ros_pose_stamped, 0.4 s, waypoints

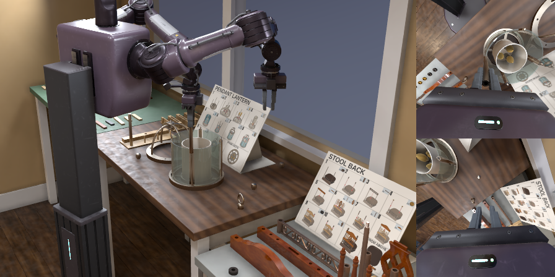R 499 -333 368, 0 0 -100, 68 -73 0, 18. L 352 -85 281, 0 0 -100, 84 55 0, 13. Base. Camera -988 -1392 990, 68 62 -38, 67 -74 0
right_pose: {position: {x: 0.4990, y: -0.3333, z: 0.3676}, orientation: {x: 0.931, y: 0.364, z: 0.001, w: 0.001}}
right_gripper: {position: 0.0179}
left_pose: {position: {x: 0.3523, y: -0.0851, z: 0.2814}, orientation: {x: 0.475, y: 0.880, z: 0.000, w: 0.001}}
left_gripper: {position: 0.0129}
base: {forward: 0.0000, left: 0.0000, turn_left: 0.000}

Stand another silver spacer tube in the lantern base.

right_pose: {position: {x: 0.4997, y: -0.3336, z: 0.3672}, orientation: {x: 0.931, y: 0.364, z: 0.001, w: 0.000}}
left_pose: {position: {x: 0.3531, y: -0.0850, z: 0.1900}, orientation: {x: 0.476, y: 0.879, z: 0.000, w: -0.002}}
left_gripper: {position: 0.0004}
base: {forward: 0.0000, left: -0.0001, turn_left: 0.000}
